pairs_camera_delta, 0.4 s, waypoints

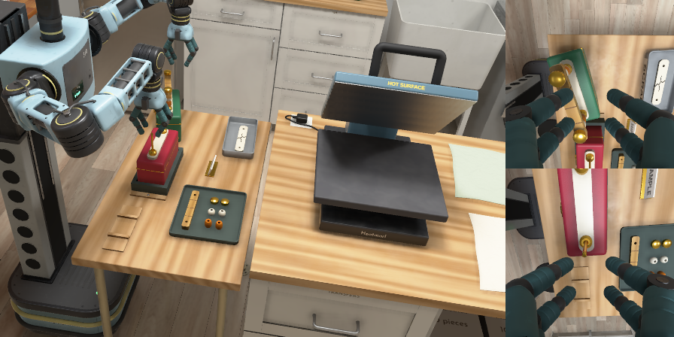R -289 -116 1506, -8 78 62, 98 17 -8, 33, tips 18 -24 131, 19 24 131, -19 24 131, -19 -24 131. L -246 -371 1787, -8 78 62, 99 15 -5, 35, tips 18 26 131, 19 -25 131, -19 -25 131, -19 25 131. Base. Camera 1090, 9 -78 -61

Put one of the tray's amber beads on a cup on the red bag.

R: position x=+59 y=+30 z=-14 rotation rx=-1.8 ry=+16.6 rz=+13.4 grip=-1 thumb thumb_x=+0 thumb_y=+1 thumb_z=+0 index index_x=+0 index_y=+1 index_z=+0 middle middle_x=+0 middle_y=+0 middle_z=+0 ring ring_x=+0 ring_y=+0 ring_z=+0 | L: position x=+1 y=+0 z=+0 thumb thumb_x=+0 thumb_y=-1 thumb_z=+0 index index_x=+0 index_y=+0 index_z=+0 middle middle_x=+0 middle_y=+0 middle_z=+0 ring ring_x=+0 ring_y=+0 ring_z=+0 | base forward=+0 left=+0 turn_left=+0.0
